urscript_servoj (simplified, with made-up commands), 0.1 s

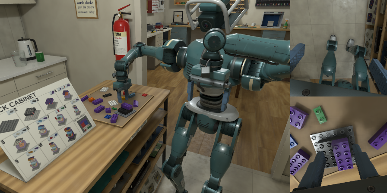R joints 99 108 -108 132 -98 85 112, 253 -425 86, 0 0 -100, -100 -4 0, 47. L joints 118 40 -93 108 -64 98 -110, 393 140 302, 0 0 -100, 0 -100 0, 110. Torso joints 427. Base. Camera 989 372 613, -69 -58 -43, -64 77 -1
right: servoj([1.7213, 1.8927, -1.8805, 2.2993, -1.7190, 1.4770, 1.9513])
right: rq_move(147)
left: servoj([2.0655, 0.6897, -1.6173, 1.8811, -1.1238, 1.7070, -1.9272])
left: rq_move(0)
set_torso([0.427])
set_base([0.000, 0.000, 0.0000])

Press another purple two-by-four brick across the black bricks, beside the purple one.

right: servoj([1.7365, 1.9115, -1.8655, 2.1457, -1.6949, 1.4855, 1.7877])
right: rq_move(78)
